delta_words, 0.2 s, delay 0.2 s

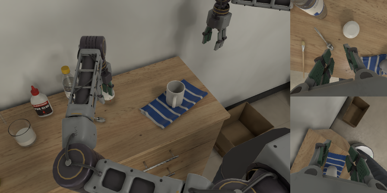R 304 649 910, 0 100 0, 67 0 -74, 55. L -172 711 647, 1 100 -1, 58 0 81, 40. Camera 1707, -1 75 66, 100 1 0

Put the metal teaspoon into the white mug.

R right 0 L left 82 down 46 near 21 ccw 14 tipleft 1
